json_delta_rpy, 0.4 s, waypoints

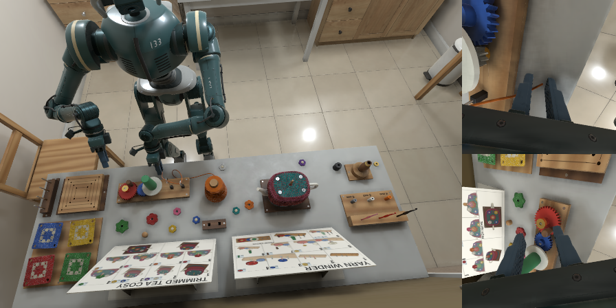R 432 -207 194, 57 -1 -82, -77 -35 -53, 40. L 414 -40 19, 43 -1 -90, -90 0 -43, 19. Base. Camera 869 275 1052, -44 2 -90, 9 100 -2

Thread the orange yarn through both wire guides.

{"right": {"position": {"x": 0.0, "y": -0.1, "z": -0.1}}, "left": {"position": {"x": -12.1, "y": 1.1, "z": 20.2}, "rotation": {"roll": 0.0, "pitch": 0.5, "yaw": 0.0}, "grip": 0.37}, "base": {"forward": -0.1, "left": 0.1, "turn_left": 0.0}}
